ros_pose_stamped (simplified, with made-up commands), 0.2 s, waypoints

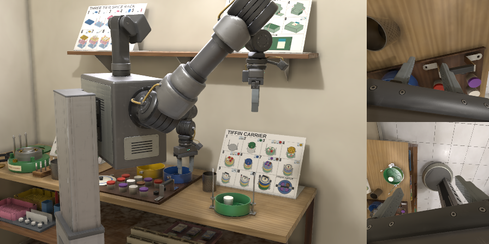R 414 -263 515, 0 0 -100, -64 -77 0, 110. L 479 326 119, 0 0 -100, -99 -11 0, 54. Camera -431 -1314 715, 47 86 -19, 88 -48 0
right_pose: {position: {x: 0.4139, y: -0.2631, z: 0.5151}, orientation: {x: -0.940, y: 0.342, z: 0.002, w: 0.002}}
right_gripper: {position: 0.1100}
left_pose: {position: {x: 0.4794, y: 0.3256, z: 0.1189}, orientation: {x: -0.744, y: 0.668, z: 0.001, w: 0.001}}
left_gripper: {position: 0.0539}

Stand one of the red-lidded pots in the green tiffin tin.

right_pose: {position: {x: 0.4137, y: -0.2634, z: 0.5151}, orientation: {x: -0.940, y: 0.342, z: 0.001, w: 0.002}}
left_pose: {position: {x: 0.4473, y: 0.3703, z: 0.1107}, orientation: {x: -0.744, y: 0.668, z: 0.003, w: 0.001}}
